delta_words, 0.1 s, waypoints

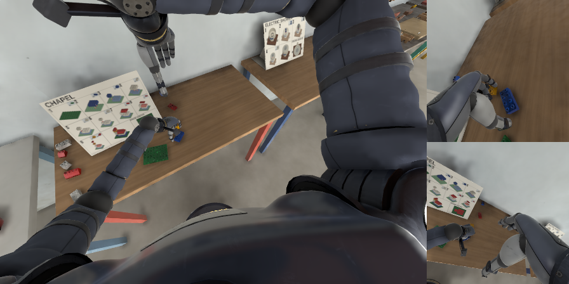R -136 236 332, 0 100 0, -29 0 96, 96, tips 15 -12 123, 21 106 124, 4 106 125, -13 107 122, -28 104 102. L -202 645 430, 0 100 0, -32 0 -95, 54, tips 15 0 124, 15 -94 125, 6 -44 75, -10 -40 66, -21 -39 60. Base. Head -17 60. Camera 706, 0 87 50, 100 0 0

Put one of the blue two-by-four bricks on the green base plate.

R right 0 L right 4 down 25 away 8 tipaway 0 open 1t500500500i500500500m500500500r500500500l500500500 E501500
